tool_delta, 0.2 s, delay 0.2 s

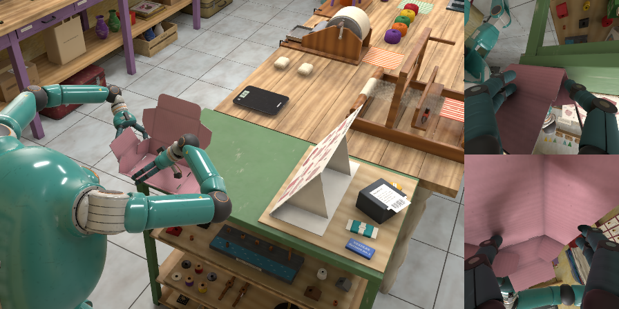R -284 1168 1318, -68 71 18, -45 -21 -87, 121, tips 0 -73 144, 12 66 147, -12 64 146. L -346 1159 1454, 44 57 -69, 79 12 61, 77, tips 0 46 145, 12 -48 147, -12 -49 146. Base. Camera 2057, 1 63 77, 100 -2 0

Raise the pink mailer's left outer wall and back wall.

R506492505492501508501t500497499i500494501m500500500 L504506501501499501485t500494500i500500500m500500501 B500500500
